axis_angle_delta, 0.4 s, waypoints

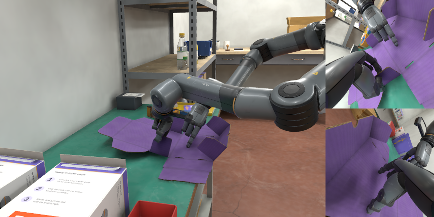R 585 17 779, 38 1 -92, 10 99 5, 62, tips 17 -7 124, 28 99 125, 6 44 75, -13 41 67. L 664 167 823, 34 1 -94, -7 100 -1, 0, tips 17 -37 107, 24 -51 110, 6 -44 65, -13 -41 57. Base. Camera 364 1070 1199, 29 -92 -27, -96 -29 -3

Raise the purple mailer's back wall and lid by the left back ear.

right position: 0.3 -0.6 -1.5; rotation: -0.82 0.16 -0.55 2.0; gripper: 4.7; thumb: 0.5 0.8 0.2; index: -0.2 -1.3 0.2; middle: 0.0 0.0 0.0; ring: 0.0 0.0 -0.1
left position: -4.0 0.0 -0.3; rotation: 0.12 -0.99 -0.05 8.1; thumb: 0.3 -1.6 -1.0; index: -0.1 1.7 -1.4; middle: 0.0 -0.1 -0.1; ring: 0.0 0.0 0.0
base: 0.0 0.0 0.0
